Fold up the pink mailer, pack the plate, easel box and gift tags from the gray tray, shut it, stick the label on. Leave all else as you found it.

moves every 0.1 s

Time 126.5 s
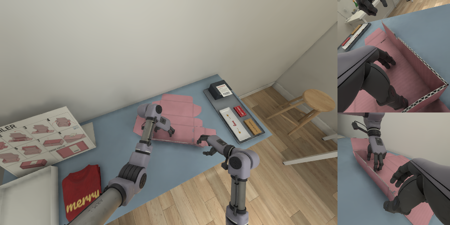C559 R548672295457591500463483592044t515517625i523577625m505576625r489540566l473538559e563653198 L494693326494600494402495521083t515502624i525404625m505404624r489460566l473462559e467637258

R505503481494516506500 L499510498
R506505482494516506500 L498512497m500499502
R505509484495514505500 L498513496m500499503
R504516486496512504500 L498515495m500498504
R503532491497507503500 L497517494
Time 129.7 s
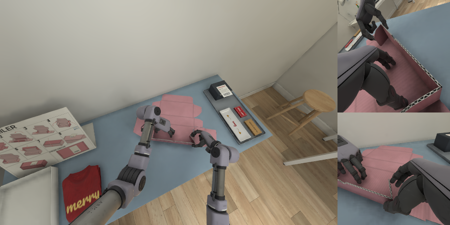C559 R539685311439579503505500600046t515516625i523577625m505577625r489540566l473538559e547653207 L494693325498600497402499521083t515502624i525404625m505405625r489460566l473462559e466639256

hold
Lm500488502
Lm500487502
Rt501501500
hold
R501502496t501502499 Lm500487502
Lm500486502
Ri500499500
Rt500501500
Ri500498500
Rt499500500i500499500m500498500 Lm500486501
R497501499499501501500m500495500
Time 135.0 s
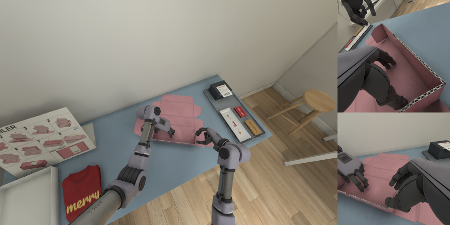C559 R543670310437578504507500600027t515526625i522568625m505568625r489540565l473538559e551654207 L494693325498600497402499521083t515502624i525404625m505404625r489460566l473462559e466639256

Rt500491501i501511502m500493496
Rt500478501i502524502m500481478 Lm500486501
Rt501469500i503529500m500476460
Rt501471497i503525497m500485459
Rm500496473l500500501
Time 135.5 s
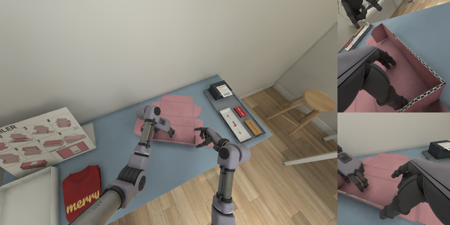C559 R543670310437578504507500600061t515496625i525599626m505543587r489540566l473538559e551654207 L494693325498600497402499520083t515502624i525404625m505404624r489460566l473462559e466639256

Rt500492498m500500488
hold
hold
R504502504503494497500t500509501i499493501 L500517490m500487502
R506504510507489493500t500512501i499490501 L499517490
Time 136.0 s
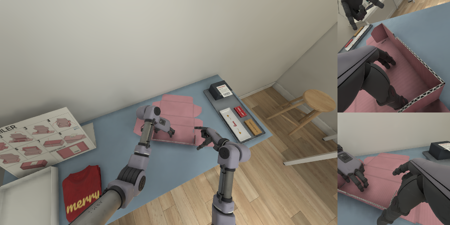C559 R543670311439579504503498600069t515489623i526603625m505543575r489540566l473538560e552653208 L494693325498600497402499520083t515502624i525404625m505403624r489460566l473462559e466639256

R507503512508487491500t500512501i499488501
R505504510508487491500t500509499i499490498
R506504511508487491500t500510493i499490493 Lm500488502
R506504511508486492500t500511489i499490489
R506504511508486492500t500510486i499490487 Lm500489502
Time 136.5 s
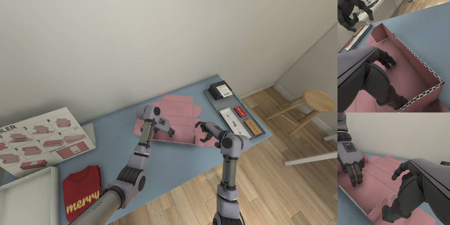C559 R547672319452588503476483596039t516509618i524583619m505543575r489540566l473538560e558652218 L493693325498600497402499520084t515502624i525404625m505403624r489460566l473462559e466640256

R506504510508487491500t500508498i500494500m500500499l500500499 Lm500489503
R506505510508487491500t500499499i500501499
R506505511508487491500t500501497i500499496 Lm500490503
R506504511508487491500t500506497i499494496m500500499r500500499
R506504510508487492500t500499498i500501499m500500501r500500501l500500501
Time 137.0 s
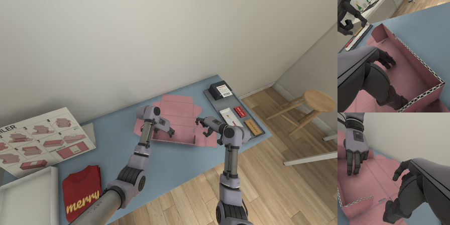C559 R550674327466594507449476583029t516516611i524577611m505543574r489540565l473538559e561649227 L494693325498600497402499520083t515502624i525404625m505404625r489460566l473462559e466640256

R506505510508487492500t500501500i500499500m500500501
R506505511508487491500t500507498i499493496m500500498r500500499l500500499
R505505511508486491500t500499498i500501498m500501500r500501500l500499500
R506504510508486491500t500502498i500499498r500500499l500500499
R507504510509487491500t500495499i501505500m500500501r500500501l500500501
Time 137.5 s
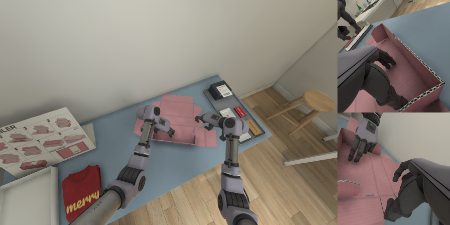C559 R553676334479597515426474562027t515518609i523575610m505544574r489540565l473537559e563645237 L494693325498600497402499520083t515502624i525404625m505404625r489460566l473462559e466640256

R506505510508487491500
R506505510508487491500
R505505509508487492500
R505507508508487491500
R505509507508487491500
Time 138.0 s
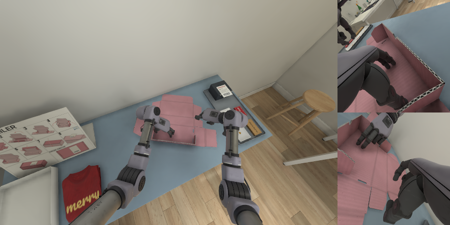C559 R556678341488596525411478540030t515516608i524577609m505544574r489540566l473537560e564640245 L494693325498600497402499520083t515502624i525404625m505404625r489460566l473462559e466640256

R504514507507489493500 Lm500489502
R503521507505491494500
R500535504503495496500
R497543500
R497531497
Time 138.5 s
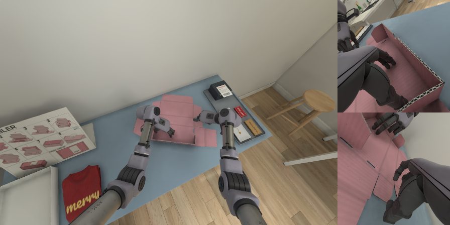C559 R557691346494594533404485523030t515515608i524577609m505544574r489540566l473537560e563635251 L494693325498600497402499520083t515502624i525404625m505403625r489460566l473462559e466640256

hold
hold
R501502496
hold
R499505497
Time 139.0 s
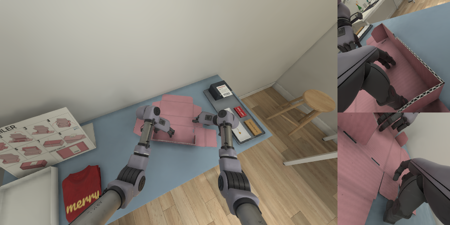C559 R556695346494594533404485523030t515515608i524577609m505544574r489540566l473537560e563635252 L494693325498600497402499520083t515502624i525404625m505403625r489460566l473462559e466640256

R497508498
R495506498
R494503497
R494503497
R493503497500499501500
